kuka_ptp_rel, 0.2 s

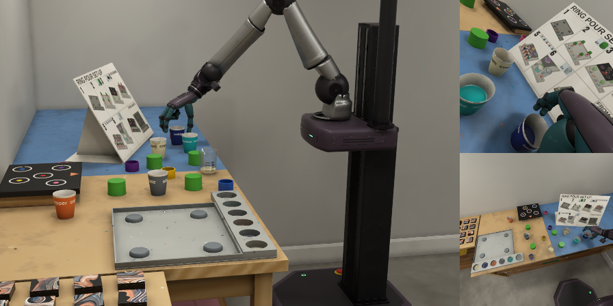R joints 5 33 -19 106 89 33 -109, 587 -89 897, 13 4 -99, 95 27 14, 73, tips 15 3 125, 24 91 126, 6 90 125, -10 40 66, -21 39 60. Torso joints 629. Base. Camera 816 2135 1399, -18 -95 -25, -98 18 1

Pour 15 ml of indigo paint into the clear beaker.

PTP_REL {A1 0.22, A2 0.32, A3 0.28, A4 0.17, A5 0.82, A6 -0.08, A7 -0.95}
GRIP(67.3)
SET_thumb({thumb_x 0.1, thumb_y 1.6, thumb_z -0.3})
SET_index({index_x 0.0, index_y -3.6, index_z 0.0})
SET_middle({middle_x 0.0, middle_y -1.7, middle_z 0.0})
